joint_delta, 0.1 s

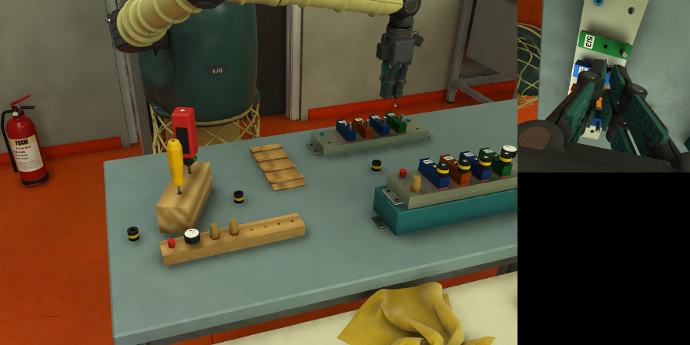R joints 116 -12 79 82 118 79 2, 568 391 145, 0 0 -100, 100 -5 0, 8. Torso joints 555. Base. Camera 1681 -320 677, -82 25 -52, 30 95 -2

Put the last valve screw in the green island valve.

R494491499497495493497492
